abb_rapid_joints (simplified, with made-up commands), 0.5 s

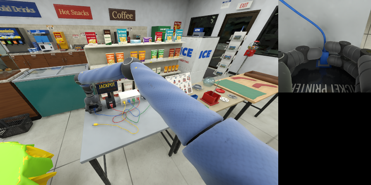R joints 99 -10 -117 58 -69 24 61, 870 234 47, -3 3 -100, -16 99 4, 6, tips 0 -16 159, 15 9 160, -15 16 160. Torso joints 701. Base. Head -14 33. Camera 142 -23 687, 81 -20 -55, -24 -97 0
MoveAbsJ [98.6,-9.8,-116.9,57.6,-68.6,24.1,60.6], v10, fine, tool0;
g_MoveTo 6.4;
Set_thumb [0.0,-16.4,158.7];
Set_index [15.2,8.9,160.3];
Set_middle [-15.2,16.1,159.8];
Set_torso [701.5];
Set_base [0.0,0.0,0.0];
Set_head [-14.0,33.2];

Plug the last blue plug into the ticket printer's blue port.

MoveAbsJ [98.8,-9.3,-116.5,58.7,-68.6,23.4,61.3], v10, fine, tool0;
g_MoveTo 0.0;
Set_thumb [0.0,8.3,141.2];
Set_index [15.2,-12.0,146.7];
Set_middle [-15.2,-4.2,147.8];
